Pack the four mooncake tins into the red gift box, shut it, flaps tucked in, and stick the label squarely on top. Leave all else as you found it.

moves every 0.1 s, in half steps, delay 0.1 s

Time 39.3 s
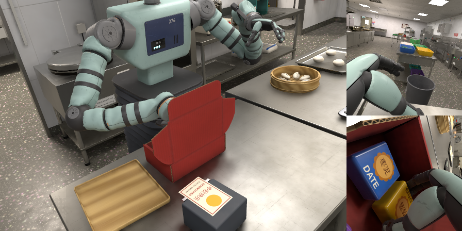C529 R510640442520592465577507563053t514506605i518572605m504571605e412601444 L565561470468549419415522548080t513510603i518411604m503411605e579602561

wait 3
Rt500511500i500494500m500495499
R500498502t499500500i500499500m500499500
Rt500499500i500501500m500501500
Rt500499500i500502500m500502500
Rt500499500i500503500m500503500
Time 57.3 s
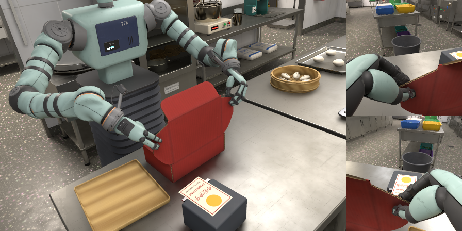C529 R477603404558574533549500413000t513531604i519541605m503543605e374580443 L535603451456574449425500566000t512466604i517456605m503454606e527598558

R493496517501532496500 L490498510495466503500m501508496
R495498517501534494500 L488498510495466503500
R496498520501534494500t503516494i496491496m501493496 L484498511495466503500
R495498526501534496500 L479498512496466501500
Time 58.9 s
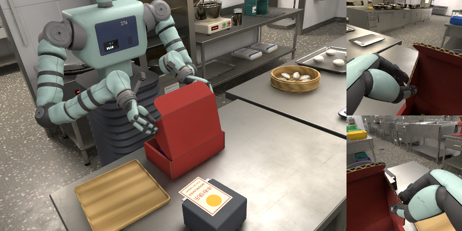C529 R474607426574565482479497402002t517532604i518547607m504543606e378606462 L514606459503566425400503498003t518464604i517445607m504452606e503614556

R493540523502494498500 L479538512
R490542518 L485538513500506502500
R489540512502494500500 L491536513500506502500
R493530507e479498502 L494528509500506502500
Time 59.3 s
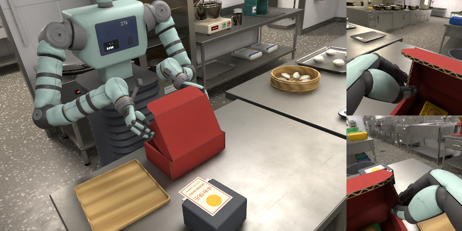C529 R470614430575564481479496402003t515530604i518547607m504544606e372609466 L510614463504564424400504499002t517464604i517445607m504453606e502617562

R495522503e484494497 L497518504
R498514502 L498510500t500484493e500502510
hold
hold
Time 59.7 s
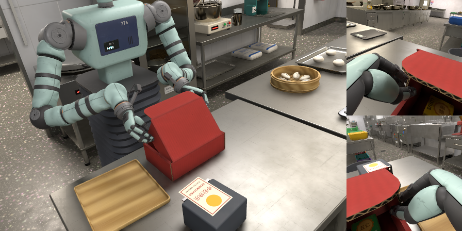C529 R469618431575563481480495402003t516529604i518547607m504543605e369609467 L510617465503564423400504499001t515465604i518448607m504453606e502618566

L496502497
Rt499516495i499485495 Lt501487495i499512496m500506497
R500504502502496500500t499514496i499487495m500495497 Lt500496499i500504499m500502499
Rt499512497i499488496 Lt500501500i500499500m500499500
Rt498511497i499490496m500497498 Lt500501500i500499500m500498500
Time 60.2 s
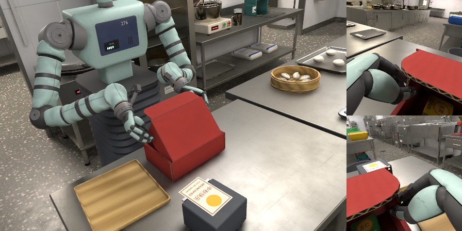C529 R469618431575563481479495402004t516528605i518547607m504542605e369609467 L510618465502564423400504500003t516466604i518447607m504453606e502618566

Rt498511497 Lt500502500i500499500m500498500
Rt498510498i499490497 L500500500500502500500t500502500i500498500m500497500
Ri498490497m499498499 L500500500t499506500i500496499m500494500
Ri498490497 Lt498512500i500492498m500490500
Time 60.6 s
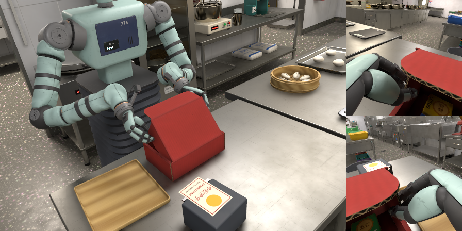C529 R469618431575563482480496402005t516527605i519548607m504542605e369609467 L510618465502564423400504501008t516468605i518444607m504450606e502618566

Rt498510497 Lt498517500i500487498m500488500
Rm500499500 Lt498519500i500482498m500487500
Li500489499m500487499
Rt498509498i499491497 Li500498500
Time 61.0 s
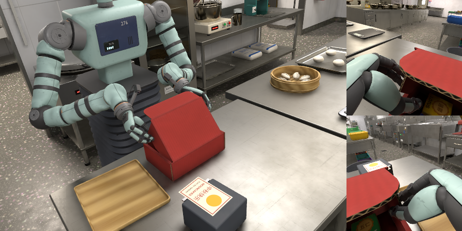C529 R469618431575563482480496402005t516527605i518547607m503541604e369609467 L510618465501564423400503501042t514486605i518428605m504436606e502618566

hold
Li500503501m500499500
hold
hold
hold
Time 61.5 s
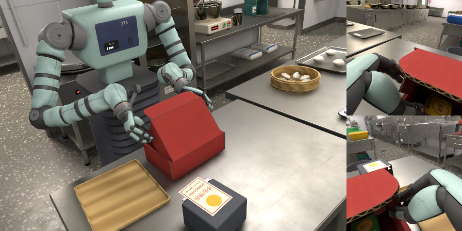C529 R469618431575563482480496402005t516526605i518546607m503541605e369609467 L510618465501564423400503501049t513492605i518429605m504429605e502618566

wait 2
L496496507
L493492517
L488486530
L490480539500502500500
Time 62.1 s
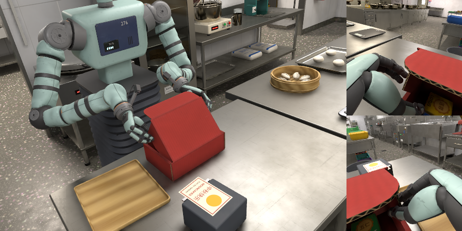C529 R469618431575563482480496402005t516526605i518546607m503541604e369609467 L509617467501564423400503501049t513492605i518429605m504430605e501619568

L521468541499508496500e528498534
L553456539500514492500e564482539
L562450525498520487500e581466536
L556446505497526483500
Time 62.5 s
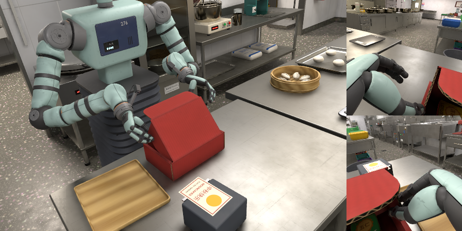C529 R469618431575563482480496402005t516526605i518546607m503541604e369609467 L515610475498564423401508509049t513492605i518430605m504430605e507618575

L539446489498530481500
L521450478498530481500
L512454472498530481500
L508454471498532481500e558444495
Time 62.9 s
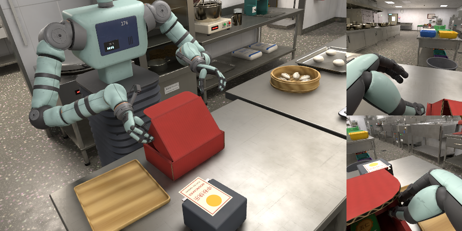C529 R469618431575563482480496402005t516526605i518546607m503541604e368609467 L522599472490563423407522530049t513492605i518430605m504430605e523608578

L498456471498530481500e553444492
R502502502 L485460471498530481500e540452485
Ri499493498 L459468468498530481500e521468474
L434478465497530483500e507482463
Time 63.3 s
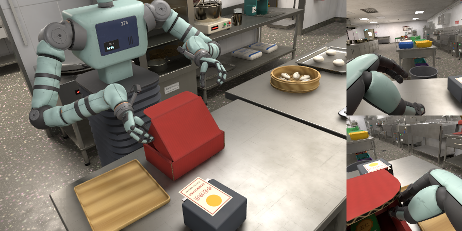C529 R469618431575563482480496402005t516526605i518546607m503541604e368609467 L520590465481564426421535550049t513492605i518430605m504430605e534597576

L417486465499528484500e495492454
L407492465499526485500e486498448
L405498467499524485500e482500446
L412504469502520488500e480498445
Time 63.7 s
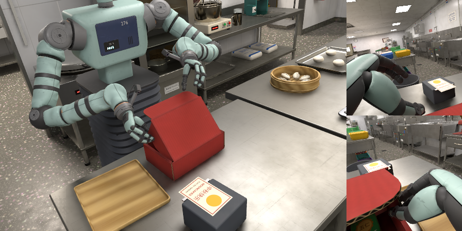C529 R469618431575563482480496402005t516527605i518547607m503541605e369609467 L501588457475566430438545564049t513492605i518430605m504430605e533594566

L440520476509512494500
L468534486515502497500
L487540491516498501500
L495538493518496503500
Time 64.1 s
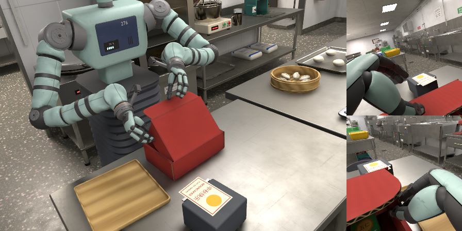C529 R469618431575563482480496402005t516527605i518547607m503541605e369609467 L490595452474573437444542572049t513491605i518430605m504430605e529595556

L499528496514496503500t499501500
L500518498510498502500
hold
hold
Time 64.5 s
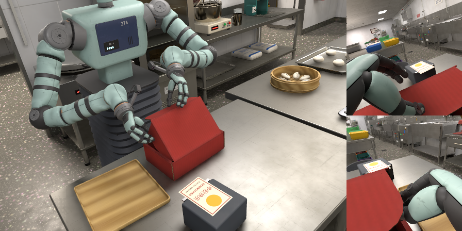C529 R469618431575564482480496402005t515527605i518547607m503541605e369609467 L490600451473578443442534574048t514491605i518430605m504430605e527596554

Lt498502500
R500500502502498500500
Lt498503500
Rt500508498i499494498
Rt500503500i500498500
Rt500499500i500501500m500501500
Rt500499500m500502500 Lt498502500
Rt500499499i500503500m500503500
Rt500499499i500507501m500503500
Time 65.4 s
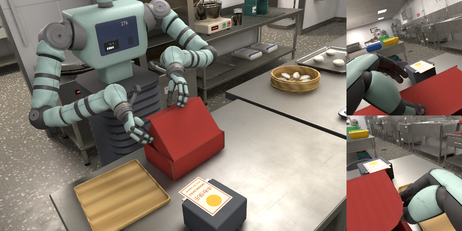C529 R469618431575564483481496402008t516524606i518547607m503542605e368609467 L490601451473578444442534574050t513493605i518430605m504430605e527596554

Rt499496499i499504499m500507500 Lt498501499
Rt498493499i500514499m500511501
Rt498496500i500511498m500510501 Lt498500499
Rt498501500i500505499
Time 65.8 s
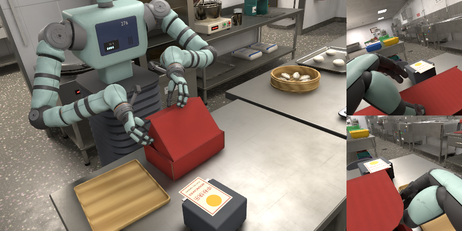C529 R469619431575564484481497402018t515520605i518552607m503549605e368609466 L490601451473578444442534574051t513493604i518430605m504430605e527596554

Rt499504500 Lt497499500
Rt499504500i500497500
Lt497499501
hold
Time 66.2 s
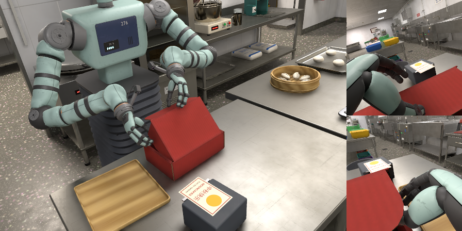C529 R469619431575564484481497402022t513522605i518556606m503555606e368609466 L489601451473578444442534574051t513493604i518430605m504430605e527596554

hold
R495496505 Lt497499500
R488494510
R476494520 Lt497498500
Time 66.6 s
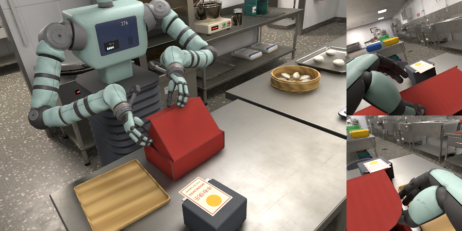C529 R468618432575564484481497402021t513523605i518556606m503555606e368609467 L490601451473578444442534574051t513493605i518430605m504430605e527596554

R464492519500498502500
R451490490505492507500e449468480
R451488458512486513500e444438454
R486494438515480517500e479432439
